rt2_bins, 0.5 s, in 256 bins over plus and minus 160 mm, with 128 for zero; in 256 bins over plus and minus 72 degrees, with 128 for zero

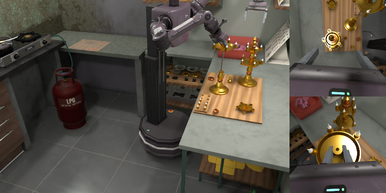R 483 -61 1136, 20 64 -74, 95 -30 0, 25. L 571 206 1235, 6 -35 -93, -99 -17 0, 110. Base. Camera 1108 -1688 1763, -54 67 -51, 79 61 -4

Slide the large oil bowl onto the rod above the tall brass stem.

0 128 128 121 128 128 128 255 128 128 128 128 128 128 0 128 128 128
